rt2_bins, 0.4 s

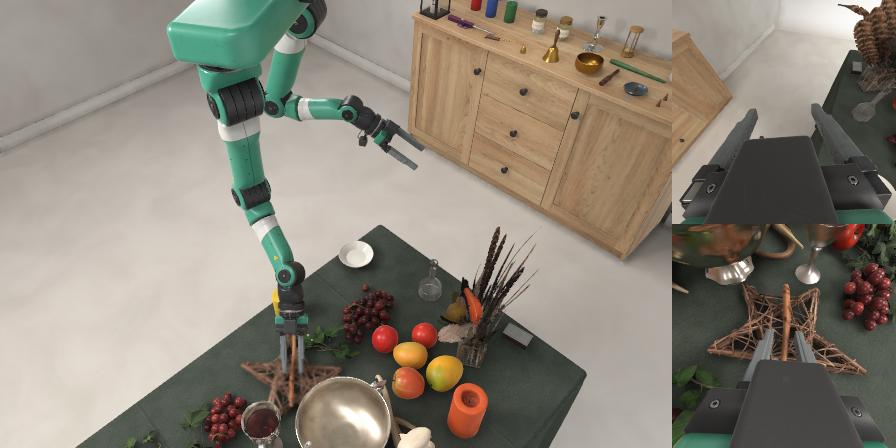R 164 -457 53, 22 -67 -71, -95 -31 0, 30. L 326 199 271, 84 -1 -54, -1 -100 0, 80. Base. Camera 539 -1043 1306, -25 64 -73, 95 32 -4

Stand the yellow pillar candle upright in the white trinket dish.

0 127 130 143 128 128 128 159 128 128 128 128 128 128 0 128 128 128
